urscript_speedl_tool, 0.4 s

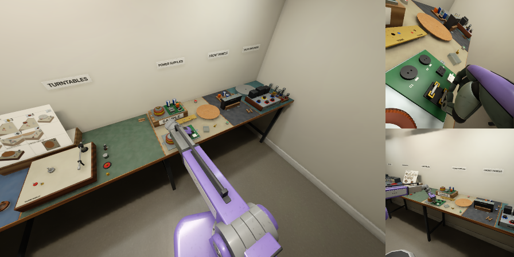R -48 792 681, 2 100 1, 88 -3 48, 0, tips 18 38 102, 20 55 101, 6 35 84, -8 30 76, -17 32 68. Base. Camera 835, 0 72 70, 100 0 0

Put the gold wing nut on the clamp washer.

speedl(in_tool([0.002, 0.003, -0.107, 0.00, 0.00, 0.00]), a=5)
rq_move(255)
set_thumb([-0.004, -0.025, 0.015])
set_index([-0.008, 0.030, 0.017])
set_middle([0.000, 0.003, 0.008])
set_ring([0.000, 0.002, 0.010])
set_little([-0.005, 0.003, 0.012])
set_base([0.000, 0.000, 0.000])
